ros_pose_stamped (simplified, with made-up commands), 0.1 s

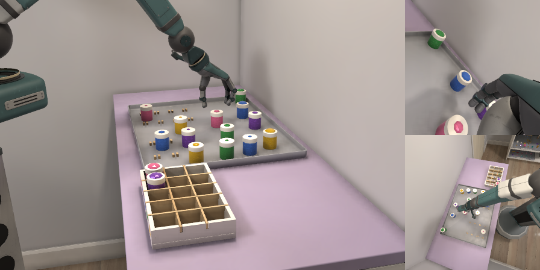R 566 -347 87, 0 0 -100, 81 -59 0, 61, tips 15 9 124, 21 85 125, 4 85 125. Base. Camera -596 -1022 504, 79 49 -37, 52 -85 -2
pose: {position: {x: 0.5657, y: -0.3471, z: 0.0867}, orientation: {x: -0.891, y: -0.454, z: 0.000, w: 0.001}}
gripper: {position: 0.0612}
thumb: {thumb_x: 0.0152, thumb_y: 0.0088, thumb_z: 0.1239}
index: {index_x: 0.0207, index_y: 0.0849, index_z: 0.1251}
middle: {middle_x: 0.0045, middle_y: 0.0851, middle_z: 0.1254}
base: {forward: 0.0000, left: 0.0000, turn_left: 0.000}

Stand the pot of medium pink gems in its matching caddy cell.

pose: {position: {x: 0.5678, y: -0.3450, z: 0.0868}, orientation: {x: -0.889, y: -0.457, z: 0.001, w: 0.001}}
gripper: {position: 0.0615}
thumb: {thumb_x: 0.0145, thumb_y: 0.0087, thumb_z: 0.1239}
index: {index_x: 0.0207, index_y: 0.0851, index_z: 0.1251}
base: {forward: -0.0001, left: 0.0000, turn_left: 0.000}
